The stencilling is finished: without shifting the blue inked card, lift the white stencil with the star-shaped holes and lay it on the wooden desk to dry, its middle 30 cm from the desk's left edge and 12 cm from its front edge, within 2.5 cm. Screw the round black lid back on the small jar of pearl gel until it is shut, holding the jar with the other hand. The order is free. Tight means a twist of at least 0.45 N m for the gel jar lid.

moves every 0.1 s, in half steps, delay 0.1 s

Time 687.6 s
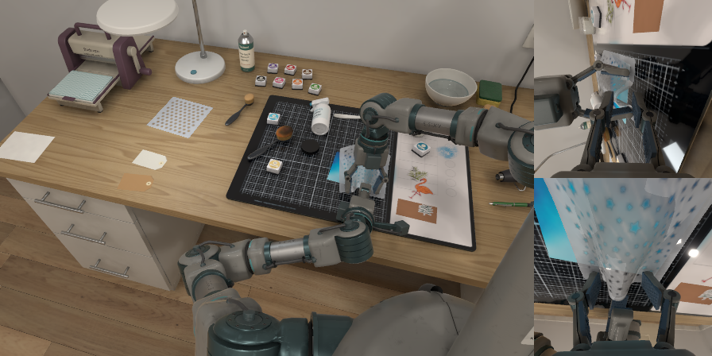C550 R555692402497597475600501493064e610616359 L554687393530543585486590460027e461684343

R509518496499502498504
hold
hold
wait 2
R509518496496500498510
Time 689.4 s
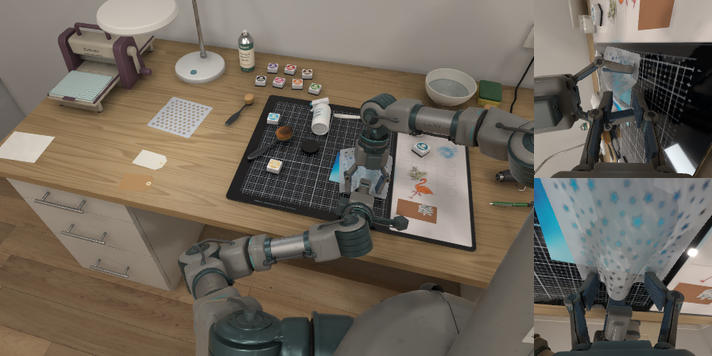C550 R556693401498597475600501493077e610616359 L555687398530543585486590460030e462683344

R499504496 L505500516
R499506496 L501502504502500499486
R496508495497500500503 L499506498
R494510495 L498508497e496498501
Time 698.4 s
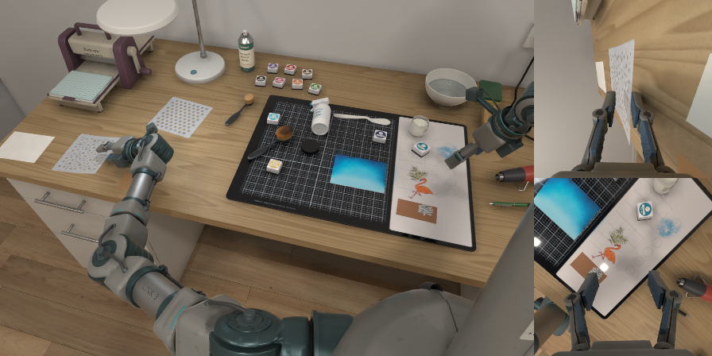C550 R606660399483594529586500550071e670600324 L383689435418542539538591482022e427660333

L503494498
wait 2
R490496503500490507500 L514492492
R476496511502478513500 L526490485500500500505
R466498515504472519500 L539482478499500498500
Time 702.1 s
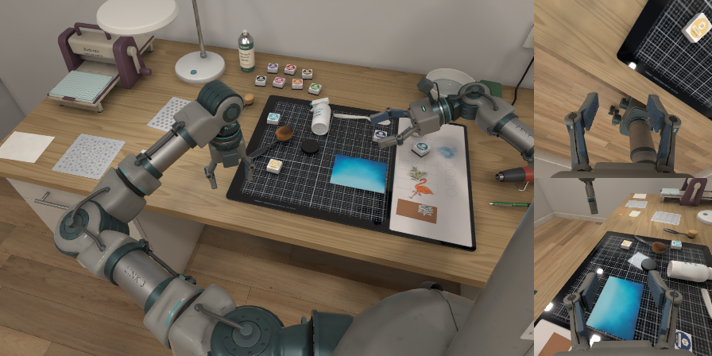C550 R562661422407536495494500600071e645641350 L475666390500600500597501526069e422636336

B527491481
B540486472
B549483465
L510494499500500500500 B553482462
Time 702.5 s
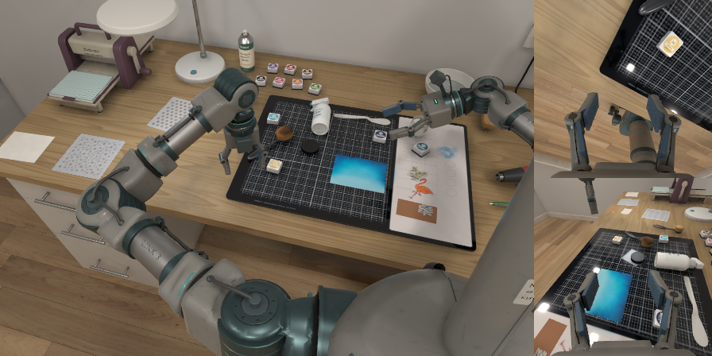C550 R577661433407536501501500600071e659641358 L488667408500600500598500519069e436636362

B554482462
B550483464
B542486470
B531490478
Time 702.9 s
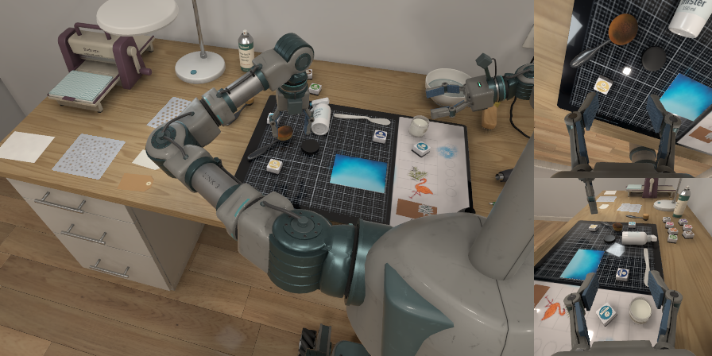C550 R608661451407536511512500599071e678641366 L517667436500600499600500508069e456636394

B518495487
hold
hold
hold
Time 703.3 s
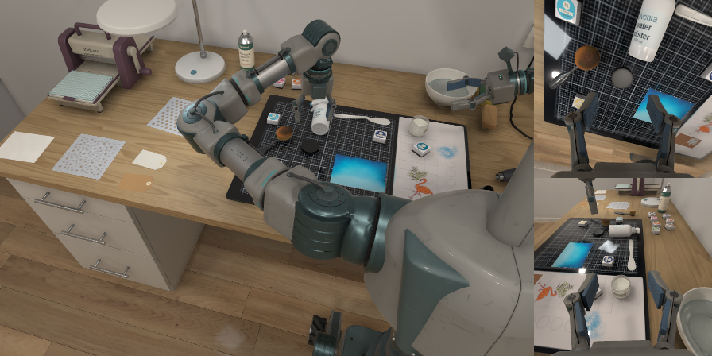C550 R617661455408536514515500599071e682640367 L525666442500600500600500505069e460636400

hold
hold
hold
hold
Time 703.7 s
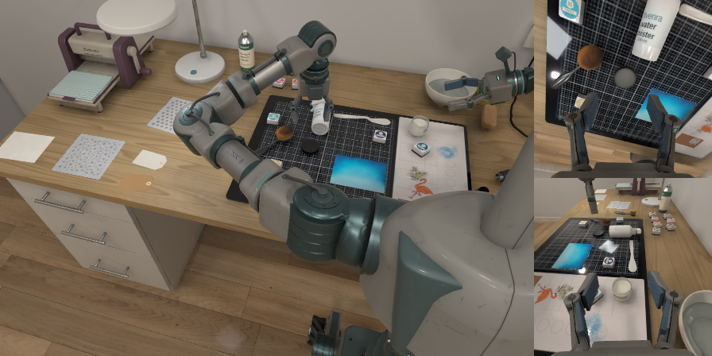C550 R615661455408536514515500599071e681641368 L524667443500600500600500505070e460636400

hold
hold
hold
R501550496 L501518498
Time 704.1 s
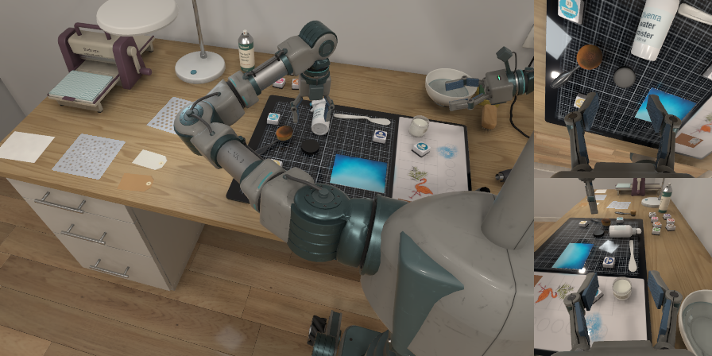C550 R616661455408536514515500599071e682641367 L524666442500600500600500505069e460636400

R503596497 L501538498
R503592497499502502500 L503536500
R503556497 L503520500
R501524496 L501506496
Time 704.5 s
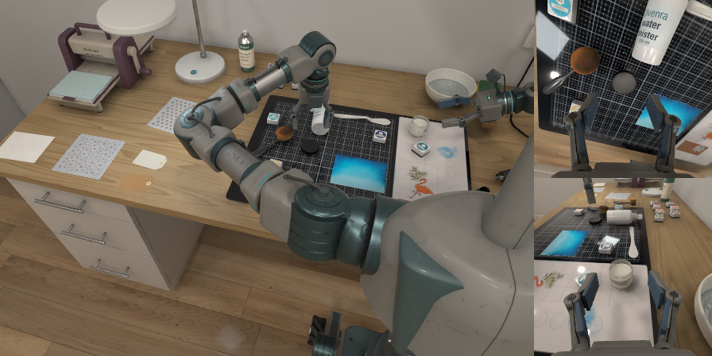C550 R616679455408535515516500599071e679650367 L524674443500600500600500505070e460639399

hold
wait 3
R501496496
L503498497
hold
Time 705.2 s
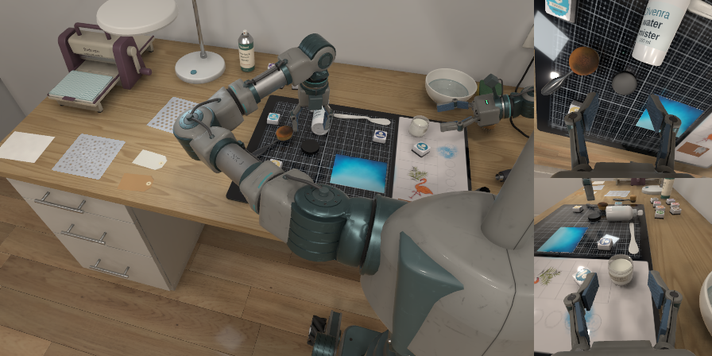C550 R616679455408536515516500599071e679650367 L524674443500600500600500505069e460639399

hold
L503496497
hold
R500498497500500500497 L501500498
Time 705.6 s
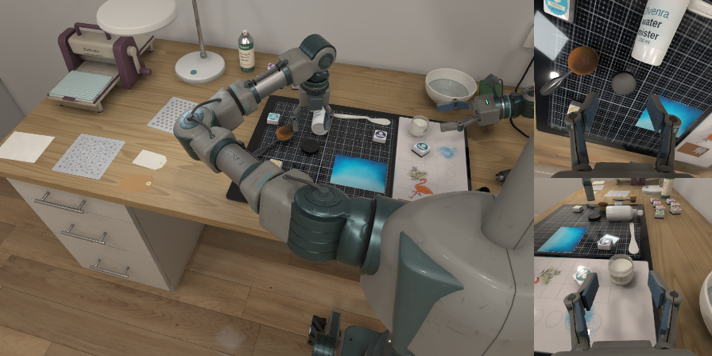C550 R616679455408536515516500599071e679650367 L525674442500600500600500505070e460639399

R487510497 L503516497502500501500
R473524498501500498497 L504536495
R463532500 L504548495
R460532500 L502552494
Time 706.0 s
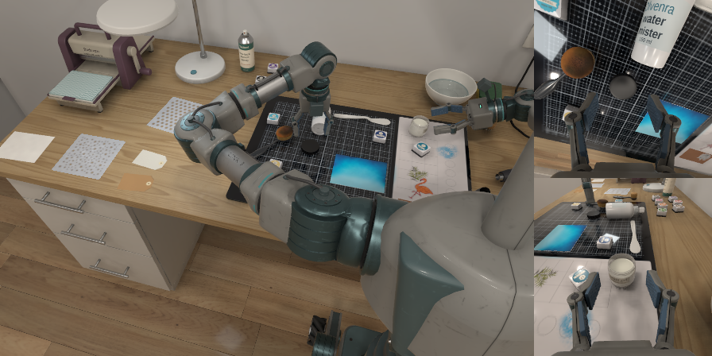C550 R611684455408536515516500599066e676653368 L525682442500600500600500505069e459641398

R467526501500500500500 L502542494
R476518500 L503530497
R484510500 L501518498
R491506498500500500497 L503510497500500500497
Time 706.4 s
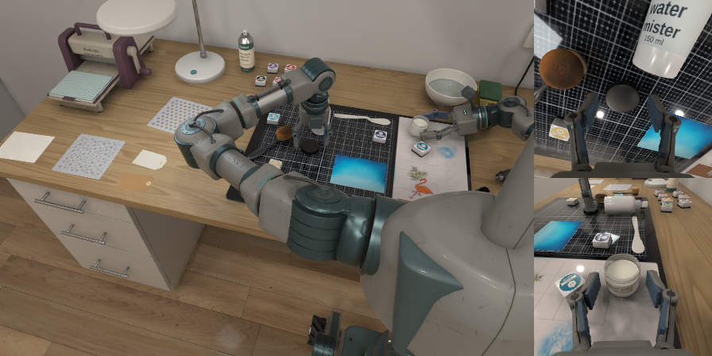C550 R605690455408536515516500599066e672656370 L525690442500600500600500505070e459644397

R497500497500500500497 L500502497
L501498498500500500467
R500496497500500500467
hold
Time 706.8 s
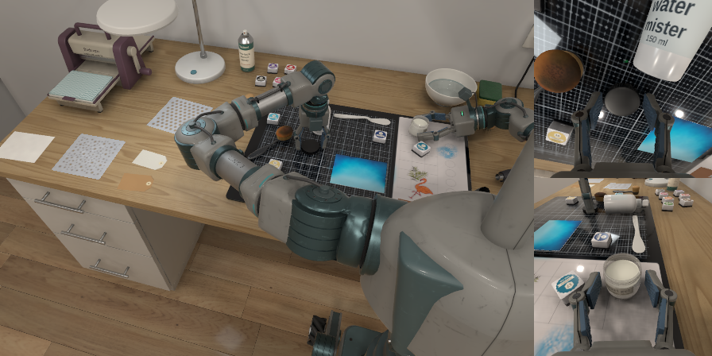C550 R604690456408536515516500599055e672656370 L526691442500600500600500505050e459644397

hold
hold
hold
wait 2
L503472497502496501500
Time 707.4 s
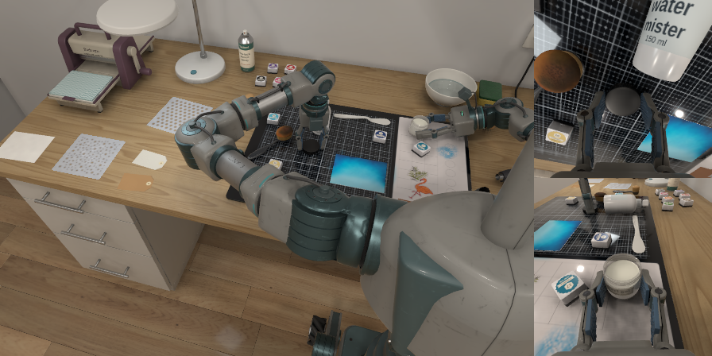C550 R604690456408536514516500599045e672656370 L526691442500600500600500505050e459644397

L510446498502488501500
L528428501500478500500
L547422507500468500500e544476541
L575434512500464500500e559464551
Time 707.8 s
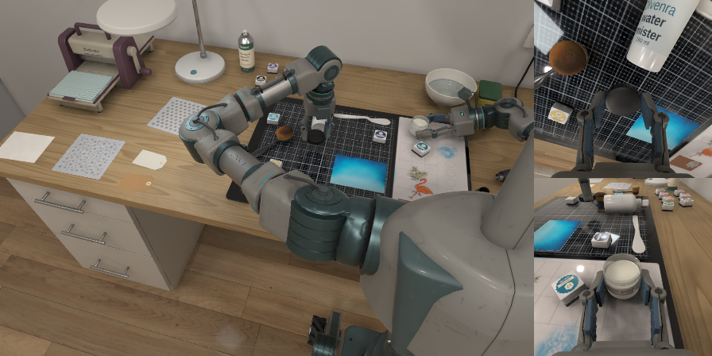C550 R604690456408536514516500599045e672656370 L531677443499600500598501521050e464640403

L593456515500466500500e576462556
L606476518500468500500e589474553
L616490519501468498500e597478550
L620498520501470498500e607478545
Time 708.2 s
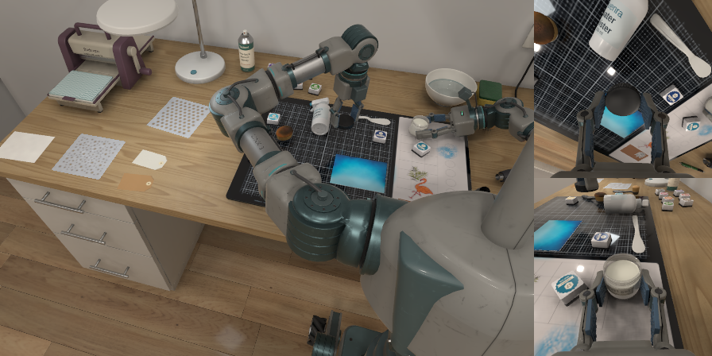C550 R604690456408536514516500599045e672656370 L554671447499600499589501545050e483633414

L620498520501474498500e609486536
L620496520504476498500e614494528
L619498519504478498500e620498520
L613500519503480497500e616496511
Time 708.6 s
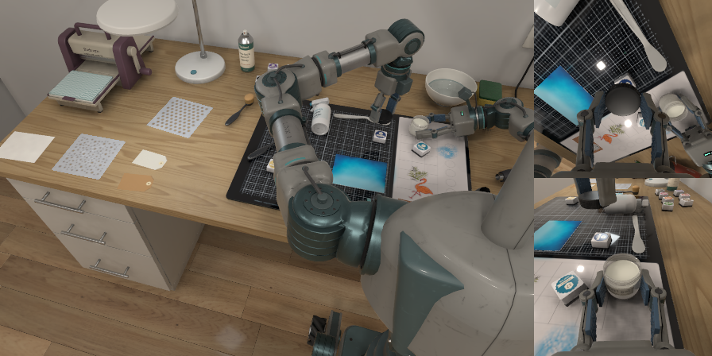C550 R604690456408536514516500599045e672656370 L580671452498600499579502562050e508630421

L605506517503484497500
L586514514501488498500
L565520511501490498500
L542520507
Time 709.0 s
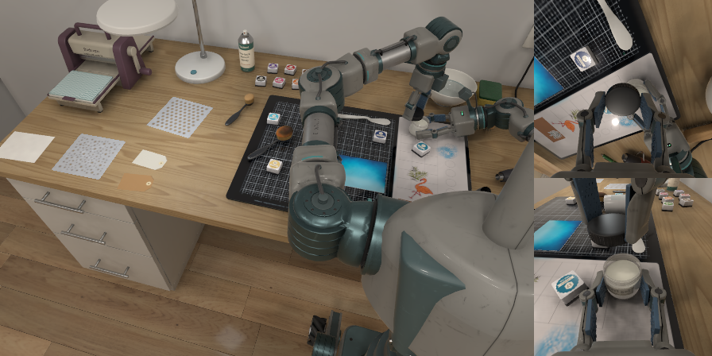C550 R604690456408536514516500599045e672656370 L600674455499600499571502570050e529630420

L521516503501498498500
L508510499501500498500
hold
hold
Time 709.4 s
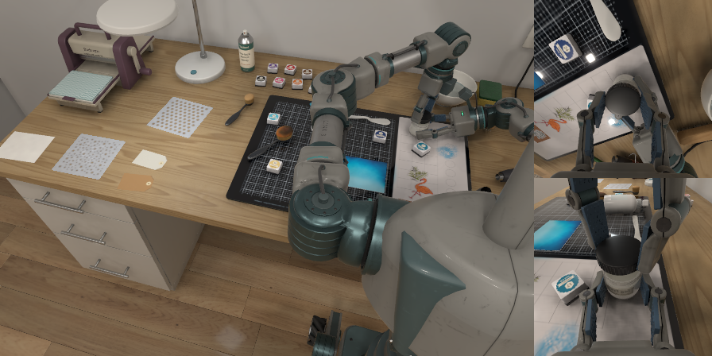C550 R604690456408536514516500599045e672656370 L603677456499600500571501570050e532631420

hold
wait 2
L496498499
hold
hold
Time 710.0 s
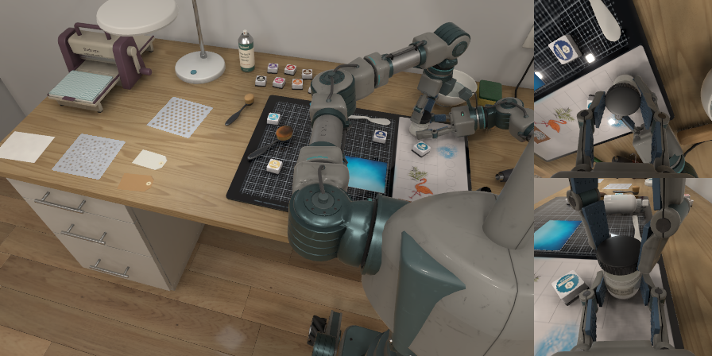C550 R604690456408536514516500599045e672656370 L603677456499600500571501570050e532631420

hold
L505500497
L511502496
L508502497
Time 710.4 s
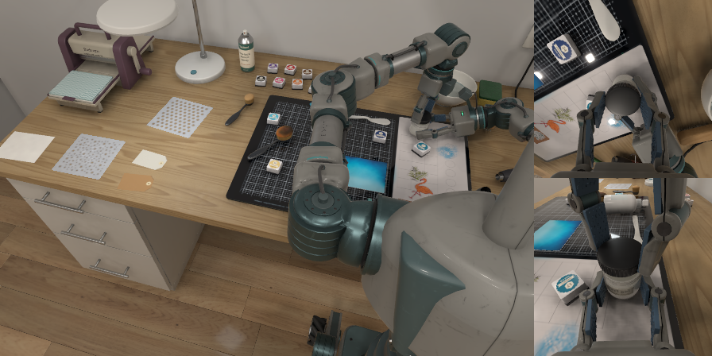C550 R604690456408536514516500599045e672656370 L604678456499600500571501570050e533632420

L503502497
L498504499
L497506497
L497506497
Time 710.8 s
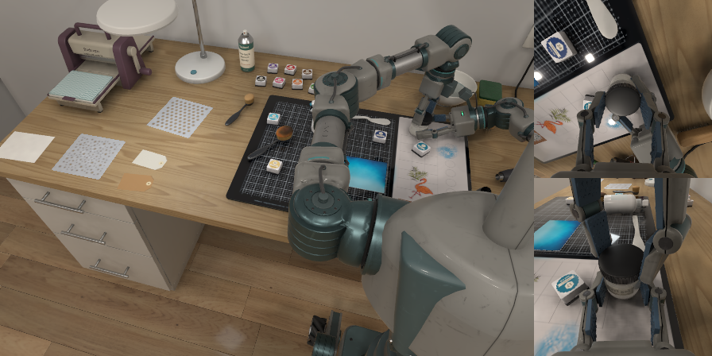C550 R604690456408536514516500599045e672656370 L605679456499600500571500570050e533632420

L497506497
L500506497
hold
hold
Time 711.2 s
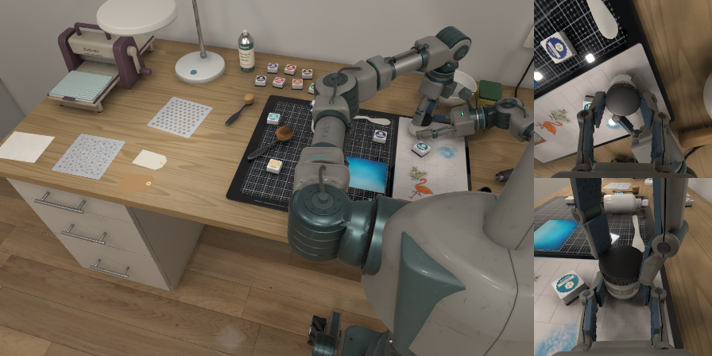C550 R604690456408536515516500599045e672656370 L605679456499600500571501570050e534632419

L498498499
L498492499
L500490497
hold
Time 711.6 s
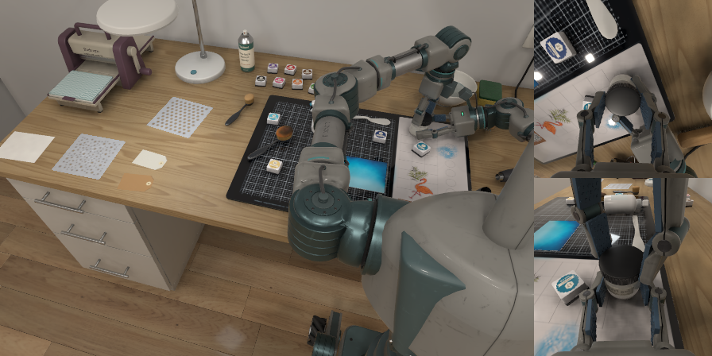C550 R604690456408536514516500599045e672656370 L605679456499600500571500570050e533632419

L498498496
L497504497
L498508499
L500506497
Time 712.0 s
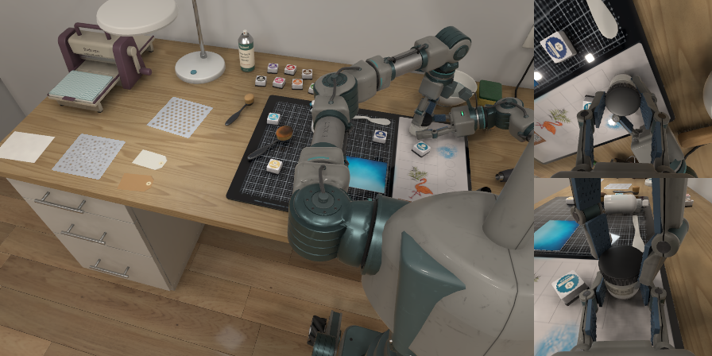C550 R604690456408536515516500599045e672656370 L605679456499600500571501570050e534633419

L500506497
hold
hold
L498498499
L497492497
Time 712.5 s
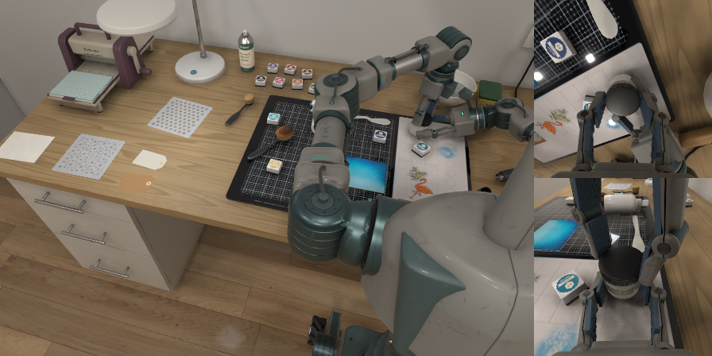C550 R604690456408536515516500599045e672656370 L605679456499600500571501570050e534633419

L498490496
hold
L500500497
L500504497
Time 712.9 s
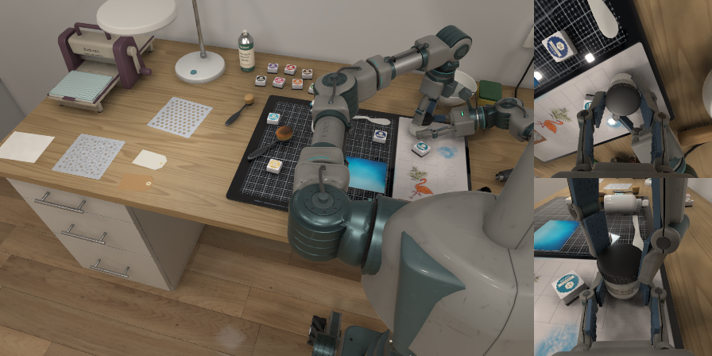C550 R604690456408536514516500599045e672656370 L605679456499600500571500570050e533633419

L498506496
L497506497
hold
hold
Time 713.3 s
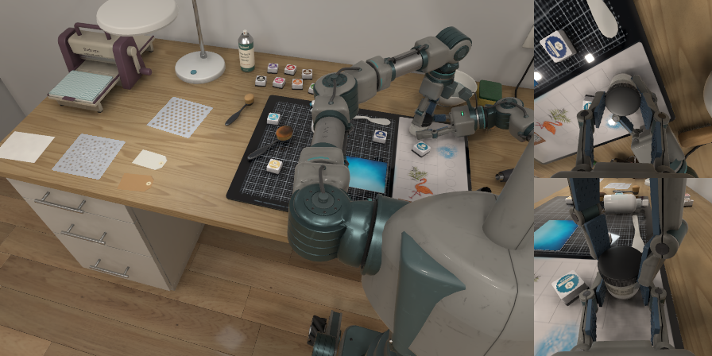C550 R604690456408536515516500599045e672656370 L605679456499600500571500570050e533633419

L498498499
L498492499
L498490499
L496494499
L496500499e504496498
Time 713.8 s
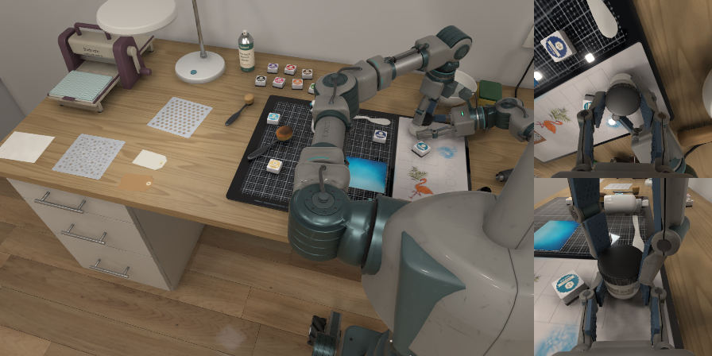C550 R604690456408536514516500599045e672656370 L605678456499600500571500570050e533633419

L498504499
L500504497
L498506496
hold
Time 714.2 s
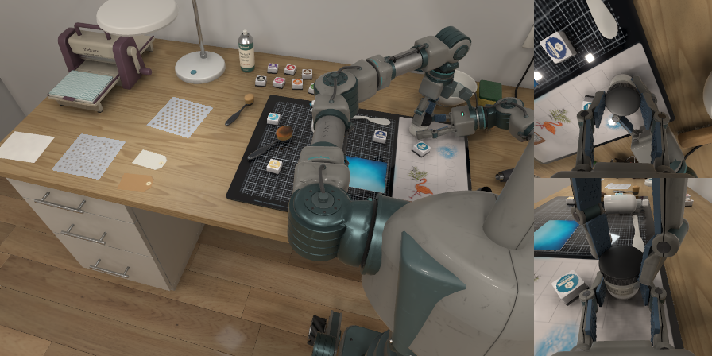C550 R604690456408536515516500599045e672656370 L605679456499600500571501570050e533632419

L498506499
hold
hold
L498506499501546498500
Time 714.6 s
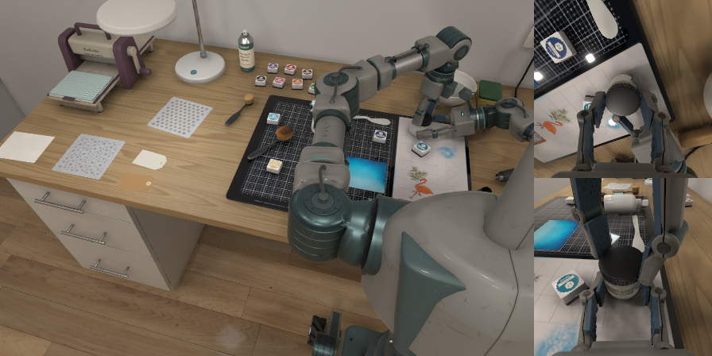C550 R604690456408536515516500599045e672656370 L605679456499600500571501570050e534632419

L498506499501594498500
L497506500501610498500
L497506503500612500500e503498500
L497506503500612500500
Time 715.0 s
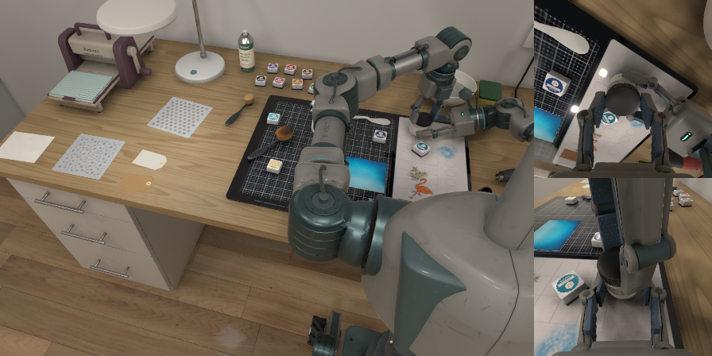C550 R604690456408536515516500599045e672656370 L605679456500600500600500501050e533631420

L499506502500604500500
L497506500500566500500
hold
L498498499
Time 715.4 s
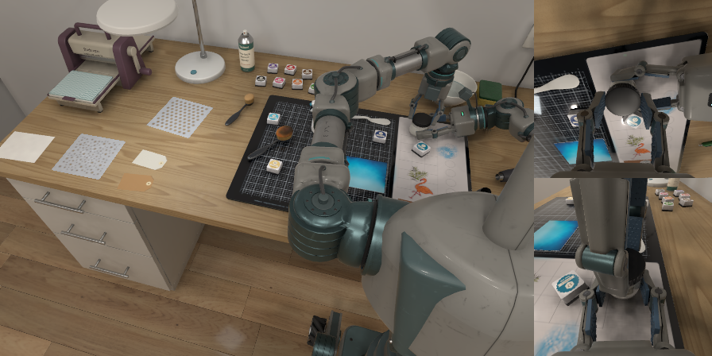C550 R604690456408536514516500599045e672656370 L605681456500600500588500453050e533632420

hold
L500496497501508498500
L500498497501546498500
L500500497500586500500e507496498
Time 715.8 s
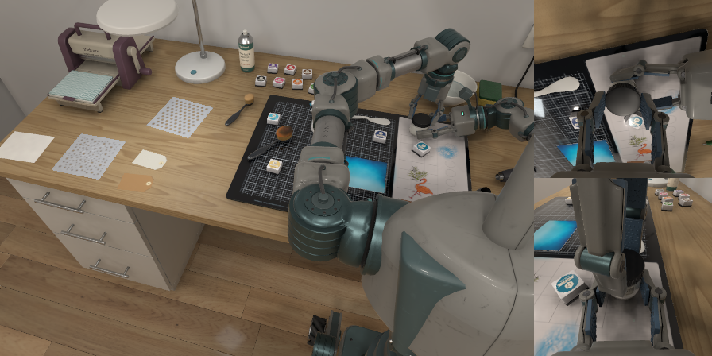C550 R604690456408536515516500599045e672656370 L605681456500600500580500440050e533632420

L500500497500602500500
L501500498500606500500
L500500497500608500500
L500500497500606500500e511498499
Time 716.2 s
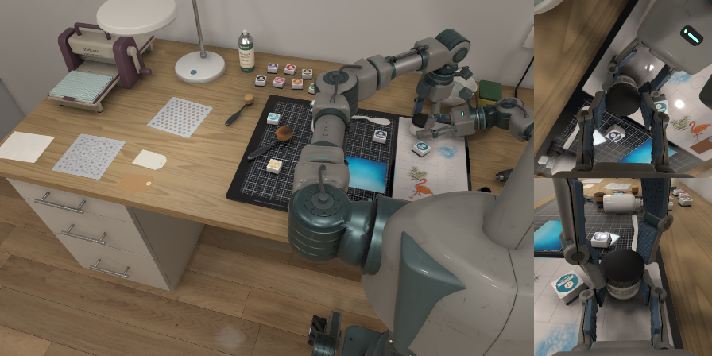C550 R605690456408536515516500599045e672656370 L605681456500600500513500401050e533631420

L498500499500606500500
L498500499500606500500
L498500499500606500500
L500500497500606500500e511498499
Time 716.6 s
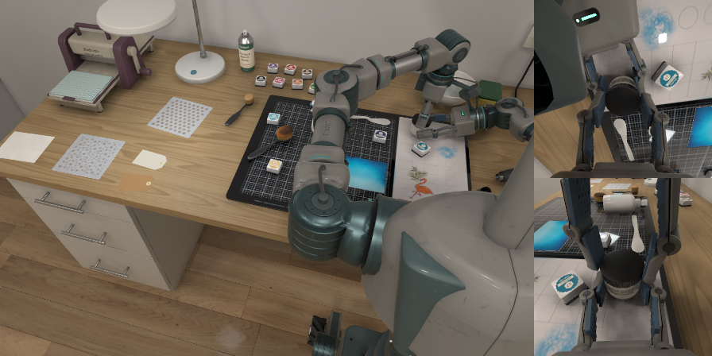C550 R605690456408536515516501599045e672656370 L605681456500600499437500422050e533631420

L500500497502606501500
L500500497500606500500
L498500499500606500500
L498500499500604500500e507498498
